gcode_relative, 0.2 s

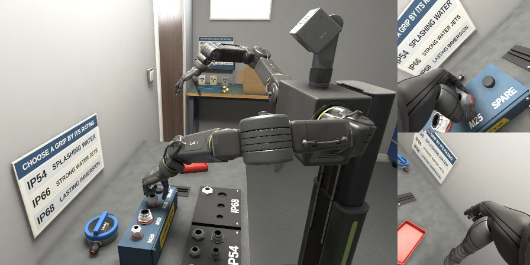R 448 -353 314, 0 0 -100, 100 0 0, 81, tips 13 -10 103, 18 89 104, 3 90 105, -11 90 102, -24 88 86. L 583 84 91, -1 0 -100, -96 27 1, 24, tips 13 -14 104, 13 -64 106, 6 -37 62, -8 -34 56, -18 -33 50. Base. Camera 522 782 590, -10 -92 -38, -99 10 1

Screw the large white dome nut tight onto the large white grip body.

T1 G91 G1 X-0.4 Y0.4 Z0.3
T2 G91 G1 X2.3 Y1.7 Z0.3 A-0.2 B-0.2 C20.9 S24.6
T2 M100 (index) 0.2 -1.1 -0.5
